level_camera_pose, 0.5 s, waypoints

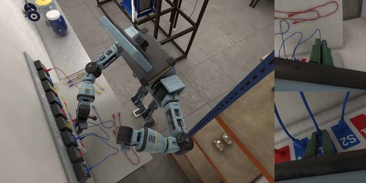R -425 1189 313, -33 84 -43, 50 -23 -84, 11. L -79 987 184, -8 100 0, 10 0 -100, 3. Base. Camera 2128, -1 88 47, 100 1 0
R394797328467584457550477416011 L480747296492600500510500400003 B500500500

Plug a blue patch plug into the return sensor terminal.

R393797328466583455550476417024 L480747296493600500510501400006
